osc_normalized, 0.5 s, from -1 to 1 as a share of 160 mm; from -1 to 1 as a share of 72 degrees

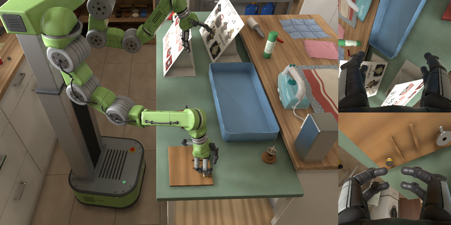R 626 -347 58, 33 -17 -93, 35 94 -5, 26, tips 18 -21 130, 18 21 131, -18 21 131, -18 -20 131. L 537 243 289, 50 5 -86, -72 -53 -45, 126, tips 18 74 147, 18 -74 147, -18 -74 147, -18 74 147. Camera 535 -984 1026, -8 69 -72, 99 12 0

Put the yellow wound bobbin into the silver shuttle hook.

[0.036, -0.124, -0.037, 0.022, -0.029, -0.109, 0.59, 0.000, 0.000, 0.000, 0.000, 0.000, 0.000, 0.000, 0.000, 0.000, 0.000, 0.000, 0.000, 0.000, -0.002, 0.000, 0.000, 0.000, 0.000, -1.00, 0.000, 0.000, 0.000, 0.000, 0.000, 0.000, 0.000, 0.000, 0.000, 0.000, 0.000, 0.000]
